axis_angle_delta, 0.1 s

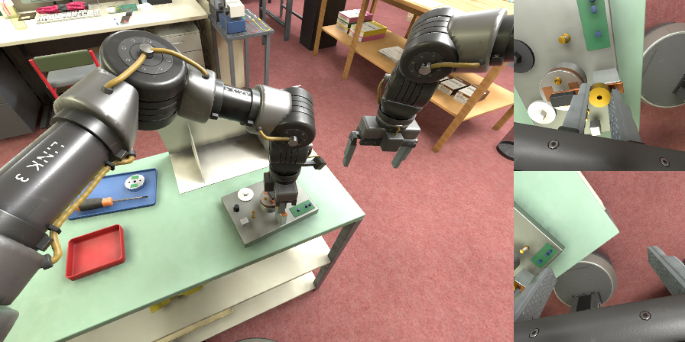R 555 -263 203, 0 0 -100, 0 -100 0, 110. L 493 -46 99, 0 1 -100, -99 -10 0, 23. Base. Camera 128 2 649, 65 2 -76, 3 -100 0

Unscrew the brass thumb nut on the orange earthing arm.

right position: 0.0 0.0 0.0
left position: 0.0 0.0 0.0; rotation: 0.00 0.00 1.00 29.5; gripper: 0.0
base: 0.0 0.0 0.0
